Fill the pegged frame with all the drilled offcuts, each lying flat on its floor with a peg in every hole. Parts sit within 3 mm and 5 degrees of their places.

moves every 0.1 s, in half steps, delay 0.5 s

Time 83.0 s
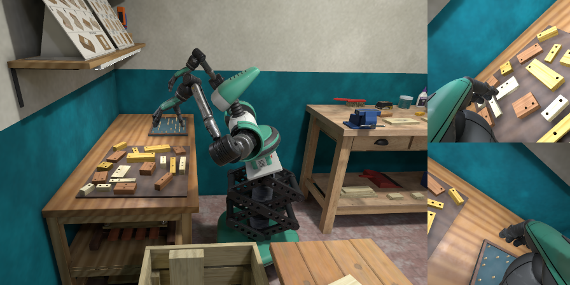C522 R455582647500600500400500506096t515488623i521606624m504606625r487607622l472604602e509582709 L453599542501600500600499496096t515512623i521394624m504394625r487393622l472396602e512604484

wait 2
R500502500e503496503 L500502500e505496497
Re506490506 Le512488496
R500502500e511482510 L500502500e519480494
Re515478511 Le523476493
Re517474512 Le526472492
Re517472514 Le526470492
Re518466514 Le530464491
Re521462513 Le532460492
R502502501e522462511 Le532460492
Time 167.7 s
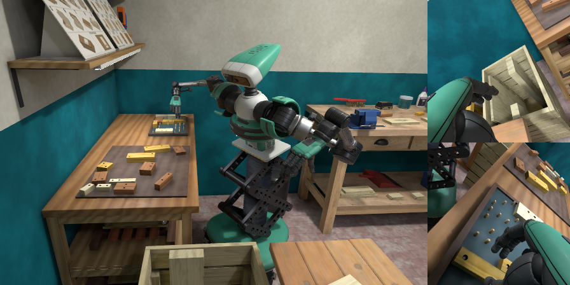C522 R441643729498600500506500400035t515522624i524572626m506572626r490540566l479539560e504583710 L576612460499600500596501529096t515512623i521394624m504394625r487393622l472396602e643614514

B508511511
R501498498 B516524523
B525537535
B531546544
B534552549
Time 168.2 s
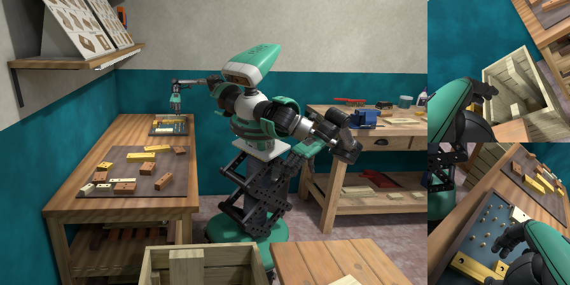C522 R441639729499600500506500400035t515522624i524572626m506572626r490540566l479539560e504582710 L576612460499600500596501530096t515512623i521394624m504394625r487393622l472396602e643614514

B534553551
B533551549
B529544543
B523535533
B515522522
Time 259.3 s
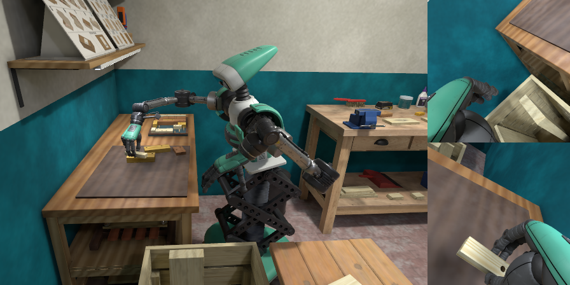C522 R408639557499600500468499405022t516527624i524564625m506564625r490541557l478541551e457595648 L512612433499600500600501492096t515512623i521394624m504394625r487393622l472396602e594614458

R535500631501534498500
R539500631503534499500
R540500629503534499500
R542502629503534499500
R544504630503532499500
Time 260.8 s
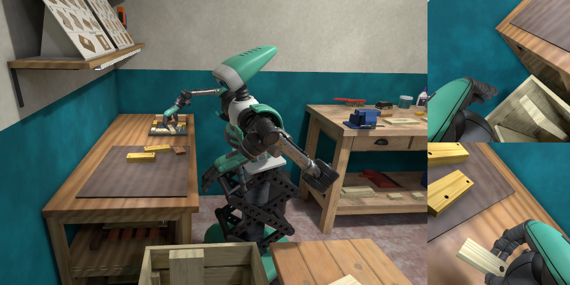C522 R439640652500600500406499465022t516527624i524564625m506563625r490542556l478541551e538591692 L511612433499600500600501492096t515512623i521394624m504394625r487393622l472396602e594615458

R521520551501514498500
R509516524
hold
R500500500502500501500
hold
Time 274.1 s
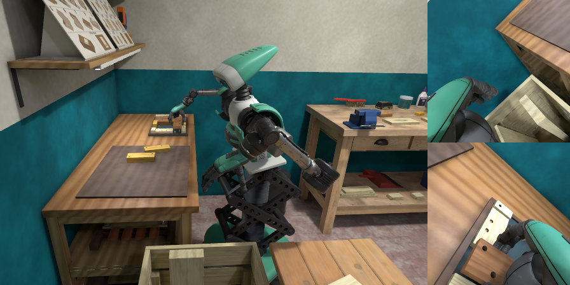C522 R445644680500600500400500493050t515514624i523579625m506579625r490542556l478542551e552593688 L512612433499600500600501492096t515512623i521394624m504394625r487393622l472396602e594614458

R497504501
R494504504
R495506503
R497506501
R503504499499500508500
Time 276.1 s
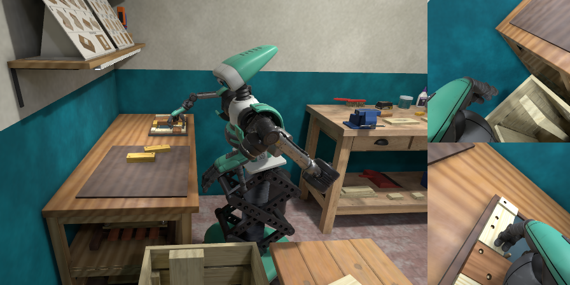C522 R444650680498600497400498493062t516508624i523585626m506586626r490541560l478540554e552593688 L512612433499600500600501492096t515512623i521394624m504394625r487393622l472396602e594614458

Rm501499500r500501501
Rr500501501
Rr500500501
Rr500500501
hold
R500492500m500500499
R502476501501500498500e498504499
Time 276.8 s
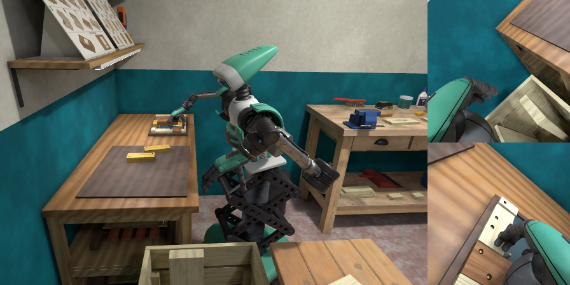C522 R444650680498600497400498493062t515508624i523585626m507585625r490540565l479539560e552593688 L512612433499600500600501492096t515512623i521394624m504394625r487393622l472396602e594614458

R489460482503510499500t500498500i500501500m500502500e491500503
R470454450503528499500e465492512
R448460414503544497500e429486523
R434474392503556499500e386490528
R432486379502564501500e350498522
R436488374501566503500
R451496368500568500500
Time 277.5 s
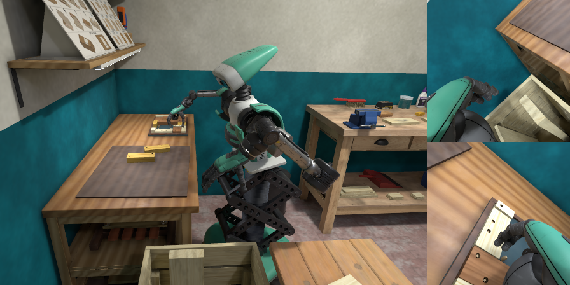C522 R443645678499600497400499497063t515508624i523586626m507586625r490540566l479539560e552593689 L512612433499600500600501492096t515512623i521394624m504394625r487393622l472396602e594614458

R463500362500568500500
R479506358500568500500
R494510359500566500500
R503514362501564498500e341506383
R508518366501560498500e367476372
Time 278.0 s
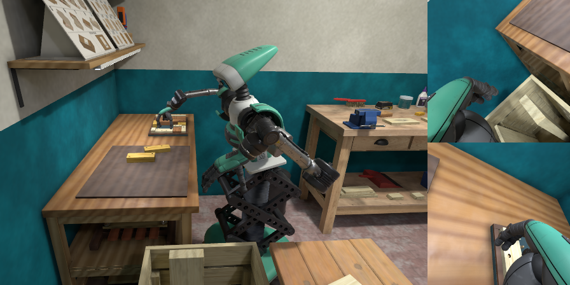C522 R428639651499600499411500545065t515507624i523586626m507587625r490540566l479539560e522591693 L512612433500600500600500492096t515512623i521394624m504394625r487393622l472396602e594614458

R508518393503548499500e405456387
R506518430502532501500e445458419
R505520466500518500500e474480458
hold
hold
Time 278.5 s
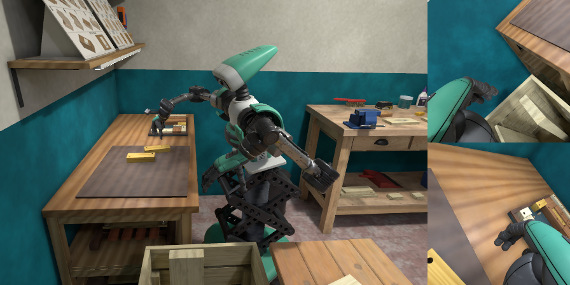C522 R424642616500600499449501586065t515507624i523586626m507587625r490540566l479539560e476594675 L511612433500600500600500492096t515512623i521394624m504394625r487393622l472396602e594614458

R500500500
hold
R501502498
R500514500e499494497
R498530499t500503500i500498500m499497500e496492492
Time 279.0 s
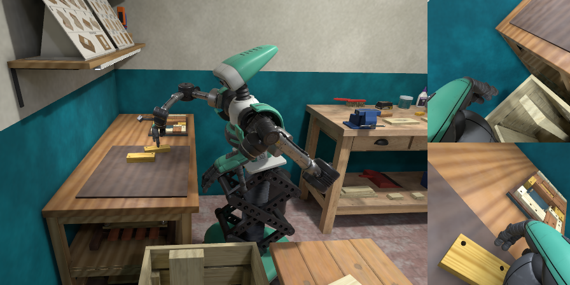C522 R425646603500600500469500595065t515507624i523586626m507587625r490540566l479539560e462587657 L511612433500600500600500492096t515512623i521394624m504394625r487393622l472396602e595614458

R498540499t500505500i500496500m499495500e496488492
R500538500m500495500e496490492
R499524502t500505500i500496500m500495500e497490491
Rt500504500i500495500m500495500
R500498500t500504500i500495500m500495500
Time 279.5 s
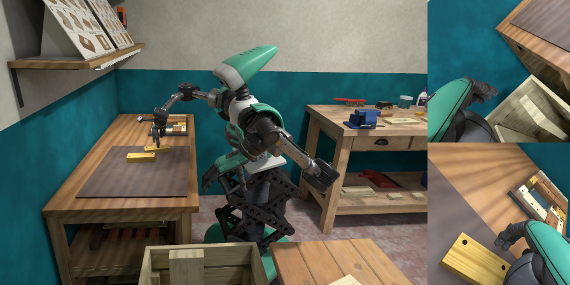C522 R425647603500600500468500595065t515507624i523586626m507587625r490540566l479539560e462587656 L512612433500600500600501492096t515512623i521394624m504394625r487393622l472396602e595614458

Rt500499500i500499500m500501500
Rt501507499i500498499m500497499r500500499l500500499
Rt501516498i500494499m500493498r500500497l501500497
Rt501522497i499491499m500490498
Rt501520497i499490499r500500497l501501497
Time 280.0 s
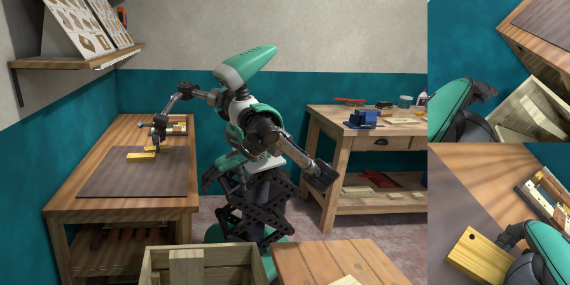C522 R424654603500600500468500595053t515512625i523580626m506580625r490540566l479539560e461584655 L511612433499600500600501492096t515512623i521394624m504394625r487393622l472396602e594614458

Rt501521497i499489499m500488498r500500497
R500490500r500500497l500500498
R500474500r500500497l500500498
R500448506500494500500e511462510
R498422518500482500500t501521496m499489497r500501497l500501498e525452527
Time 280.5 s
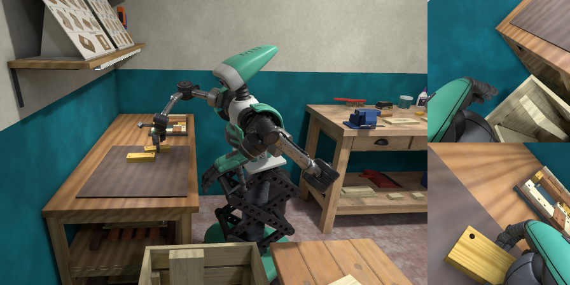C522 R425654603500600500468500595050t515515624i523579625m506579625r490540563l479539557e461584655 L511612433500600500600500492096t515512623i521394624m504394625r487393622l472396602e594614458

R498424537500464500500e543458554
R497452560500444500500
R496480577500430500500r499501499l500501498
R494490582500424500500
R495492580500422500500
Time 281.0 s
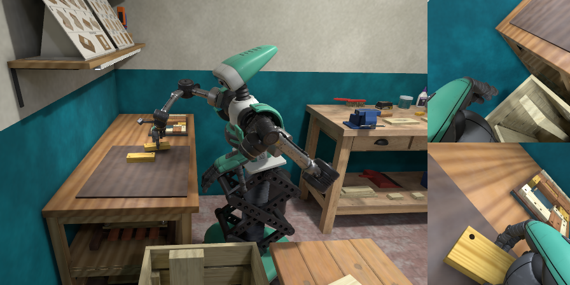C522 R424647604500600500466500594049t515514624i523579625m507578625r491540559l479540554e462582656 L511612433500600500600500492096t515512623i521394624m504394625r487393622l472396602e594614458

R495492578502422501500r500502499
R495492580502422501500
R495492580501422498500
R494496582501422498500
R495496580500422500500
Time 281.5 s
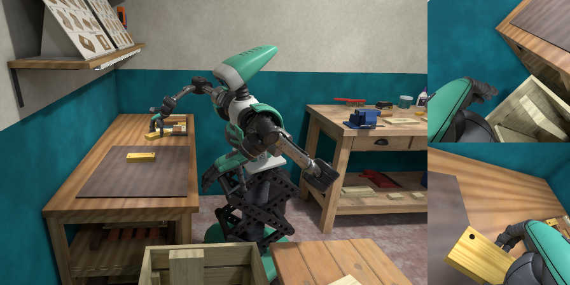C522 R423638620500600499423501564049t515514624i523579625m506578625r490541557l478542551e480580676 L511612433500600500600501492096t515512623i521394624m504394625r487393622l472396602e594614458

R494498582500422500500e571538508
R495500580500422500500e542530501
R495502580500420500500
R495502580500420500500
R495504580500420500500
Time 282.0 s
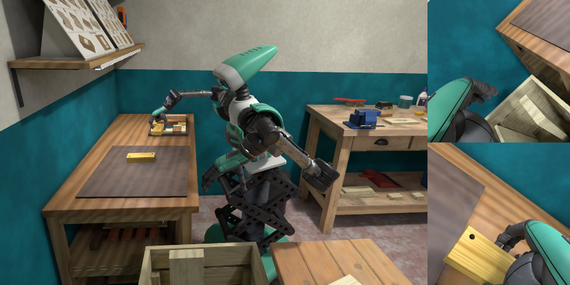C522 R422637639501600500400501502049t515514624i523579625m506578625r490543556l478542551e510596692 L512612433499600500600501492096t515512623i521394624m504394625r487393622l472396602e594614458

R493504578500420500500
R493506578500420500500e443474494
R493506578500422500500
R493508580500422500500
R493508580500422500500
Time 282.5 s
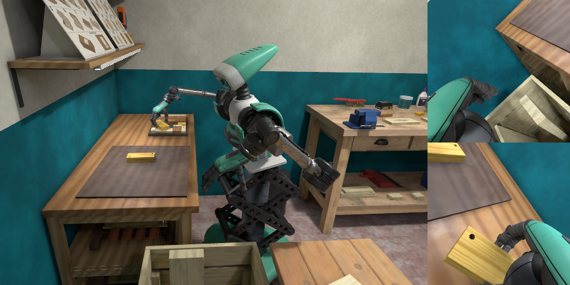C522 R421637660501600500421500439049t515514624i523579625m506578625r490543556l478542551e520601693 L512612433499600500600501492096t515512623i521394624m504394625r487393622l472396602e595614459

R496514570500430500500
R496518551500448500500
R497516528501468498500
R500510513503486499500
hold
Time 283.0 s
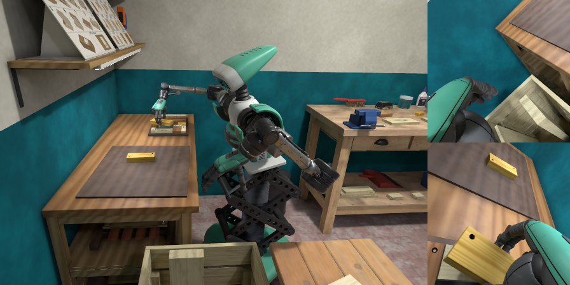C522 R420639679500600499476499403049t515514624i523579625m506578625r490543556l478542551e505594691 L511612433499600500600501492096t515512623i521394624m504394625r487393622l472396602e594614458

hold
hold
R501504498500498500500
R499510496499496502500
R499514496499496502500
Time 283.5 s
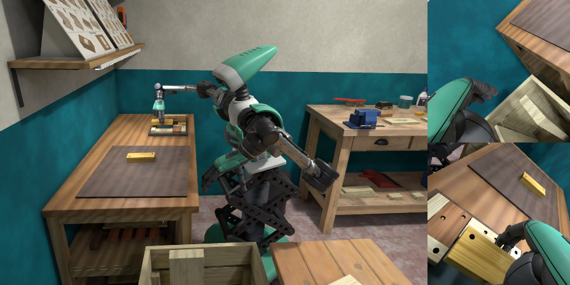C522 R419642689500600500508500400049t515514624i523579625m506578625r490543556l478542551e489588684 L511612433500600500600500492096t515512623i521394624m504394625r487393622l472396602e594614458

R501514498
R500510500
R500506500
R499504504
R498504506500502500500
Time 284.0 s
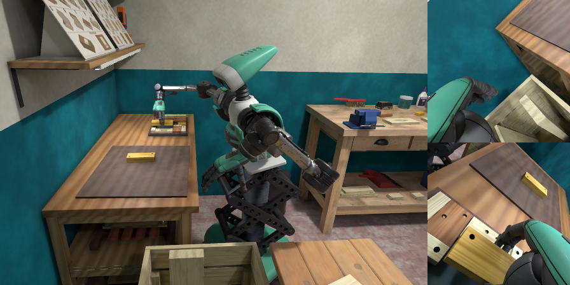C522 R419644688499600500510500400049t515514624i523579625m506578625r490543556l478542551e489588684 L511612433500600500600500492096t515512623i521394624m504394625r487393622l472396602e594614458

R498506506
R499508502
R500508500
R500508500
R502504501
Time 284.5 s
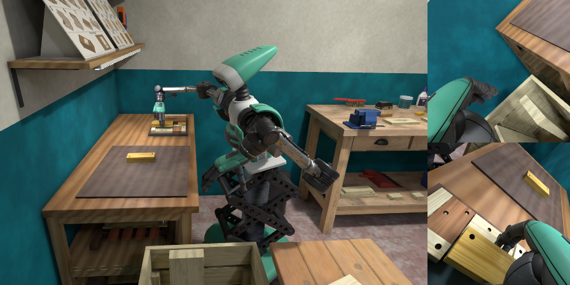C522 R419646689499600500510500401049t515514624i523579625m506578625r490543556l478542551e489589684 L511612433500600500600501492096t515512623i521394624m504394625r487393622l472396602e594614458

R503502499
R503502499t500521496
R501502498
R501504498
R501506498t500516498i500492499m500492498
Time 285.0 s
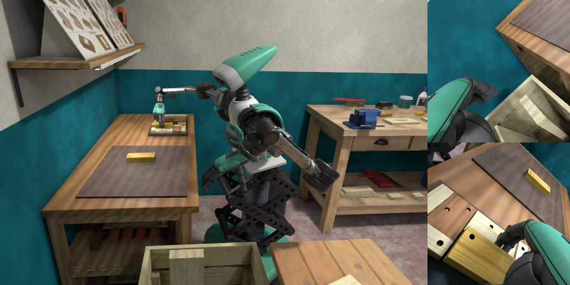C522 R419648689499600500509500400049t515514624i523579625m506578625r490543556l478542551e488589683 L511612433499600500600501492096t515512623i521394624m504394625r487393622l472396602e594614458

R502506501t500506500i500497500m500497500
R502504501t500499500i500501500m500501500
Rt500499500i500502500
Rt500499500i500502500m500502500
Rt500499500i500503500m500503500
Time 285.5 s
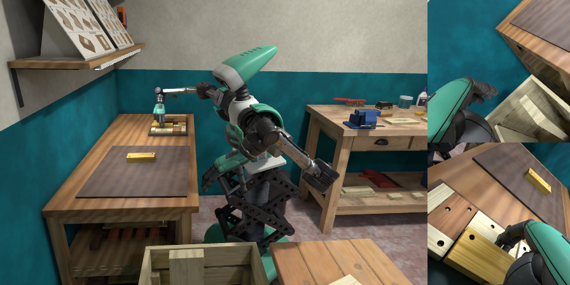C522 R419649689499600500509500400049t514514624i523578625m506578625r490543556l478542551e488589683 L511612433500600500600501492096t515512623i521394624m504394625r487393622l472396602e594614458

Rt500496500i500506500m500506500r500499501l500499501
Ri500506500m500507500r500499502
Rt501498500i500505500m500506500r500498506l501498505
Ri500503500m500504500r500499504l501499504
Ri500502500l501498504
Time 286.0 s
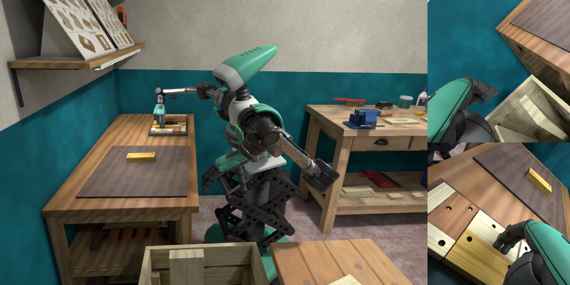C522 R419650689499600500509500400054t514511624i524580625m506580625r490543556l478542551e488590683 L512612433499600500600501492096t515512623i521394624m504394625r487393622l472396602e594614458

Rm501502501r500500502l500499504
R500492500
R500478500i500499500r500500502l500501503
R497462482t500499500i500499500r500500502
R497454451m500499500r500500502
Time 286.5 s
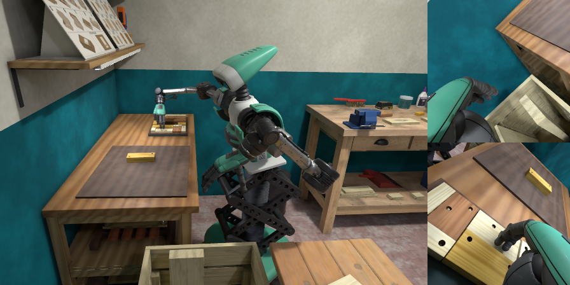C522 R419650689499600500509500400064t515508624i524587625m506587625r490541561l479540555e488590683 L512612433499600500600501492096t515512623i521394624m504394625r487393622l472396602e594614458

R495458414r500500502
R493472386501500498500
R491484373r500499501
R491490367
R491492367
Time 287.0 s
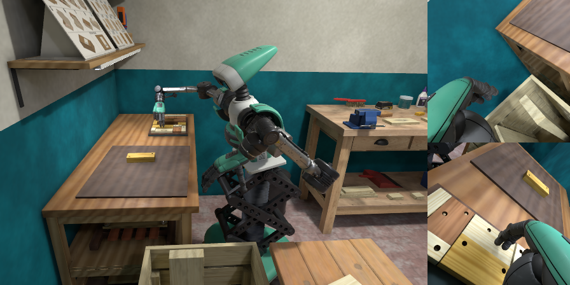C522 R419645687499600500509500400065t515508624i524587625m507588626r490541564l478539560e489589684 L511612433500600500600500492096t515512623i521394624m504394625r487393622l472396602e594614458

R491494367e478486489
R491496367497498501500e470478484
R491498367
R491502367
R489504366500500500500
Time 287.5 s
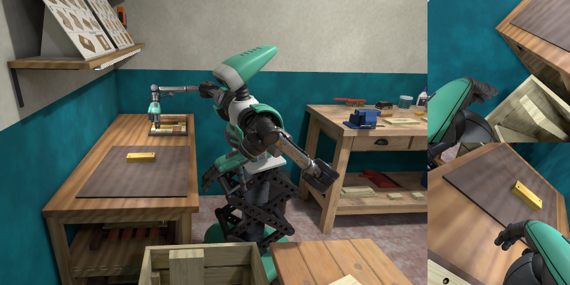C522 R417639658500600500509500400065t515507624i524587625m507587626r490540566l479539560e493589686 L511612433500600500600500492096t515512623i521394624m504394625r487393622l472396602e594614458

R489508366
R491510367e443484450
R491512367497498501500e442480441
R491512367e438482431
R490514370e443488429
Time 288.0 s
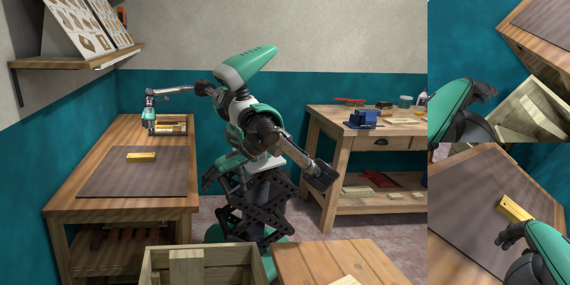C522 R414638628500600500510500401065t515507624i524587625m507587626r490540566l479539560e485585681 L512612433500600500600500492096t515512623i521394624m504394625r487393622l472396602e594614458

R491518379e448496428
R490518402e458498436
R494522435498500499500
R496520467
hold
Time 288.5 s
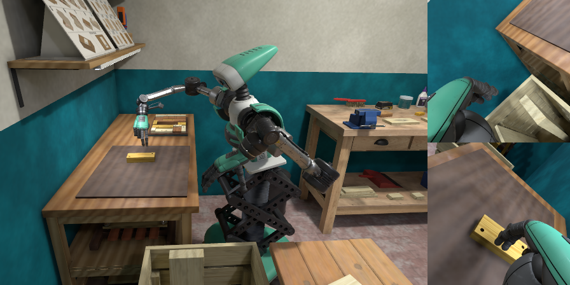C522 R411641592500600500511500401065t515507624i524587625m507587626r490540566l479539560e471580667 L512612433499600500600501492096t515512623i521394624m504394625r487393622l472396602e594614458

hold
hold
hold
R500510500
R500520500502500501500t500502500i500497500m499497500
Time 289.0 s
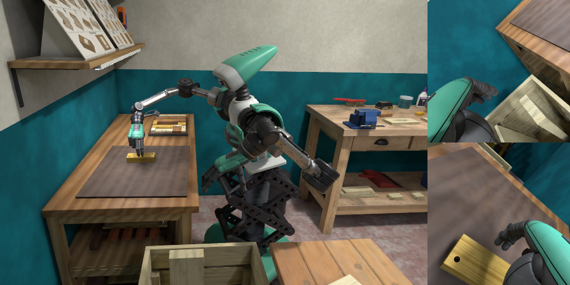C522 R410645574500600500511500401065t515507624i524587625m507587626r490540566l479539560e461580654 L511612433500600500600501492096t515512623i521394624m504394625r487393622l472396602e594614458

R500526500t500505500i500495500m499495500
R500524500m500495500
R502516501t500504500i500495500m500494500
Rt500504500i500495500m500494500
Rt500504500i500495500m500494500
R500500500t499500500i500499500m500499499
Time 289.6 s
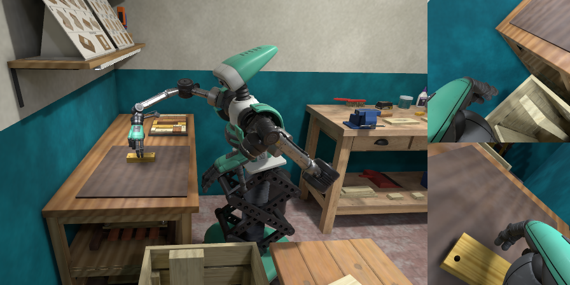C522 R409647574500600500511500401064t515507624i524586625m507587626r490540566l479539560e461581654 L512612433499600500600501492096t515512623i521394624m504394625r487393622l472396602e594614458

Rt500509499i500497499m500496498r500500499l500500499
Rt501517498i499493499m500493498r500500497l500500497
Rt502523497i499490499m500490498l501500497
Rt502521497m500489498r500500497
Rt501522496i499488498m500487497r500500497l501501498
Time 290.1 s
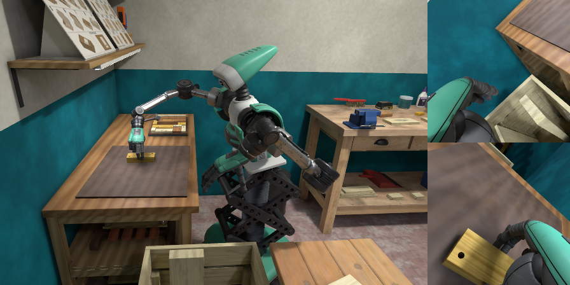C522 R410651574500600500511500401052t515512625i524579626m506579626r490540566l479539560e461583654 L512612433499600500600501492096t515512623i521394624m504394625r487393622l472396602e594614458

R500490500r500500497l500500498
R500476500m499488497r500500497l500500498
R500450506500504500500i499489499r500500497l500500498
R503424518500512500500e523462526
R503422543499530502500r500501498l500501498
R507450576499552502500
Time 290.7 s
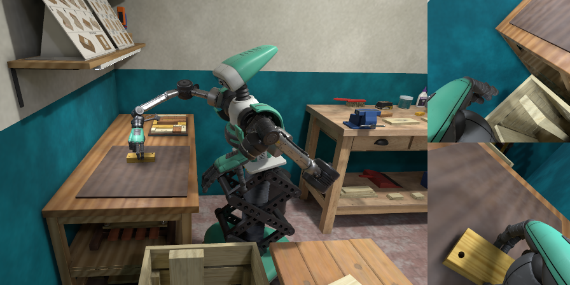C522 R410651574500600500511501401049t515514624i523579625m507578625r490540562l479540556e461583653 L512612433499600500600501492096t515512623i521394624m504394625r487393622l472396602e594614458

R509480600500568500500
R511490607501572498500r499501499l500501498
R513490603500572500500e584530584
R513490601500574500500e586546577
R511490602502574501500r500502499
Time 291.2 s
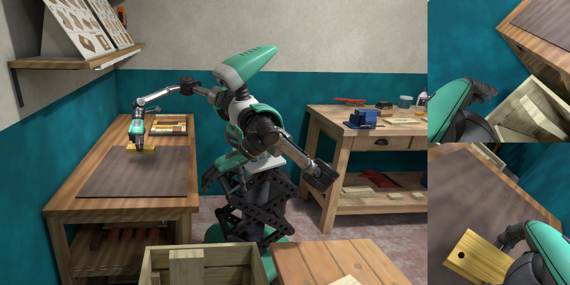C522 R410638577499600500502500400049t515514624i523578625m506578625r490540558l479540553e465577659 L511612433500600500600501492096t515512623i521394624m504394625r487393622l472396602e594614458

R510490604502574501500
R509492606503574499500
R509494606501574498500
R509494606502574501500
R512496605502574501500
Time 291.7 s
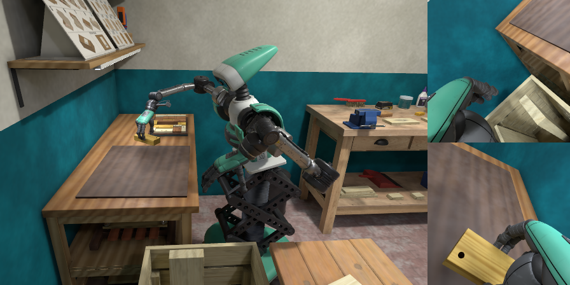C522 R413635602500600500445499416049t515514624i523578626m506578625r490541557l478542551e486581681 L511612433499600500600501492096t515512623i521394624m504394625r487393622l472396602e594614458

R512498605503574499500
R511498607503574499500e540532507
R509500606503574499500e530530504
R510502604503574499500
R510502604503574499500
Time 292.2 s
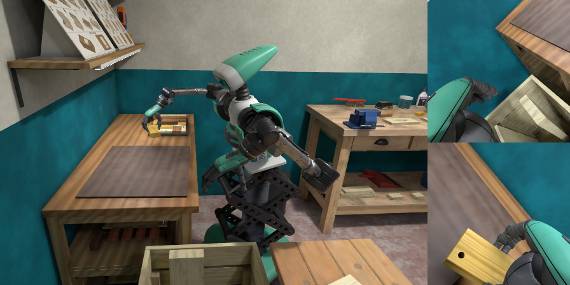C522 R416633628499600499406499465049t515514624i523578626m506578625r490543556l478542551e504593690 L511612433500600500600501492096t515512623i521394624m504394625r487393622l472396602e594614458

R511504607503574499500
R511506607501574498500
R511506607501574498500
R511506607503574499500e492496499
R511506607503574499500e484498497
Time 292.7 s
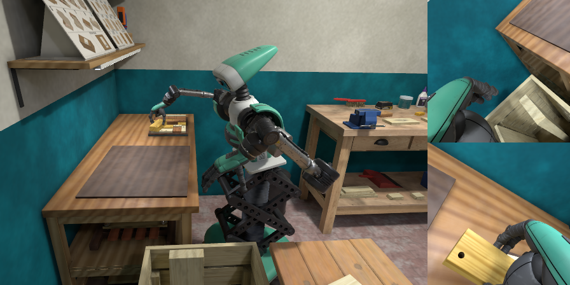C522 R419634654499600499404499527049t515514624i523578626m506578625r490543556l478542551e515601692 L511612433499600500600501492096t515512623i521394624m504394625r487393622l472396602e594614458

R510508604503574499500
R511508601501572498500
R510514585501560496500
R506516559501542498500
R504514533503524499500
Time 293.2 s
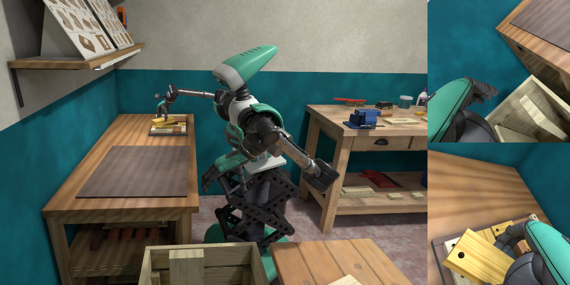C522 R422635680499600499439500579049t515514624i523578626m506578625r490543556l478542551e516601692 L511612433499600500600501492096t515512623i521394624m504394625r487393622l472396602e594614458

hold
R501500503
hold
hold
R499504496497498501500
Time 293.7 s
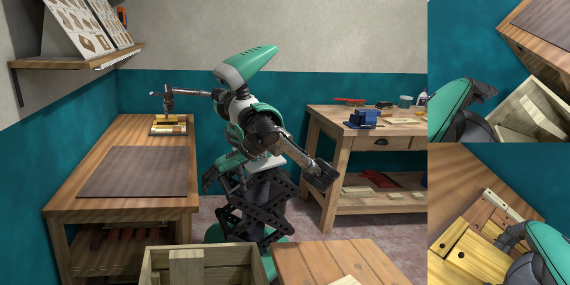C522 R425639702500600499488501599049t515514624i523578626m506578625r490543556l478542551e512598692 L511612433500600500600500492096t515512623i521394624m504394625r487393622l472396602e595614459

R500510494497496503500
R501512496
R503512499
R500508500
R498506499498500499500
R497504501
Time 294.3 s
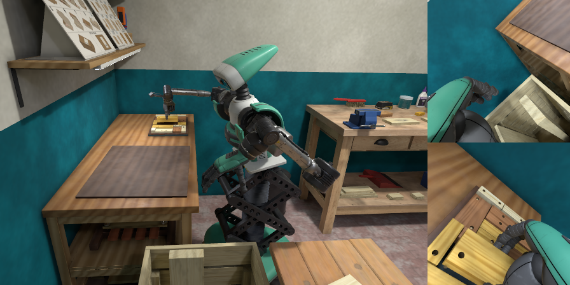C522 R425640703500600500492500600049t515514624i523578626m506578625r490543556l478542551e511598692 L511612433500600500600501492096t515512623i521394624m504394625r487393622l472396602e595614459

R497504503
R496502505
R494502504
R497504501
R500506500
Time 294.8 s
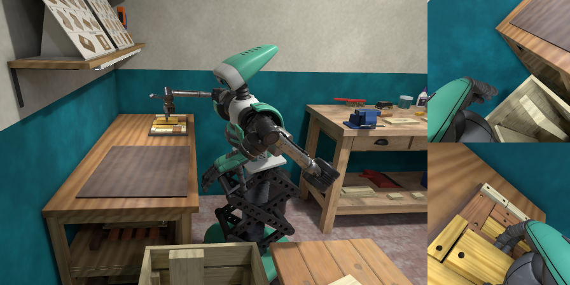C522 R425643703499600498491501600049t515514624i523578626m506578625r490543556l478542551e512599692 L511612433500600500600501492096t515512623i521394624m504394625r487393622l472396602e595614459

R503504499
R503504497
R503506497
R501510498
R500510500
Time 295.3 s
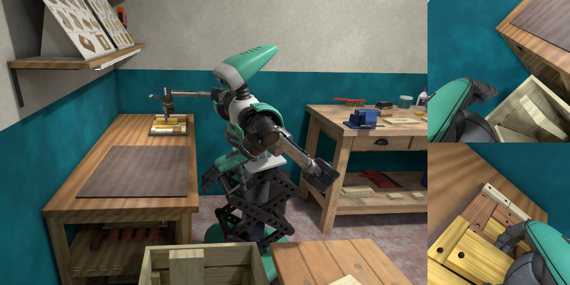C522 R424644704499600498491502600049t515514624i523578626m506578625r490543556l478542551e511598692 L511612433500600500600501492096t515512623i521394624m504394625r487393622l472396602e595614459

R500508500t500517498i500492499m500492499
Rt500506500i500497500m500497500
R500502500t500499500i500501500m500501500
Rt500499500i500501500
Rt500499500i500502500m500502500
